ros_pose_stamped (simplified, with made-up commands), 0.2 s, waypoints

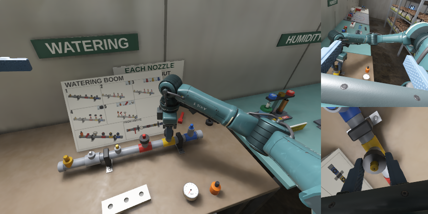R 508 -174 104, 0 0 -100, -95 31 0, 37. L 362 141 449, -8 -99 -7, -100 8 0, 110. Base. Camera 112 -24 548, 77 -22 -60, -28 -96 0
right_pose: {position: {x: 0.5083, y: -0.1739, z: 0.1041}, orientation: {x: 0.589, y: -0.808, z: 0.000, w: 0.002}}
right_gripper: {position: 0.0372}
left_pose: {position: {x: 0.3616, y: 0.1409, z: 0.4492}, orientation: {x: 0.496, y: -0.537, z: 0.463, w: 0.501}}
left_gripper: {position: 0.1100}
base: {forward: 0.0000, left: 0.0000, turn_left: 0.000}

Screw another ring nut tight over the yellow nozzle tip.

right_pose: {position: {x: 0.5086, y: -0.1729, z: 0.1023}, orientation: {x: 0.589, y: -0.808, z: 0.000, w: 0.002}}
right_gripper: {position: 0.0472}
left_pose: {position: {x: 0.3620, y: 0.1409, z: 0.4490}, orientation: {x: 0.496, y: -0.537, z: 0.462, w: 0.501}}
base: {forward: 0.0002, left: 0.0000, turn_left: 0.000}
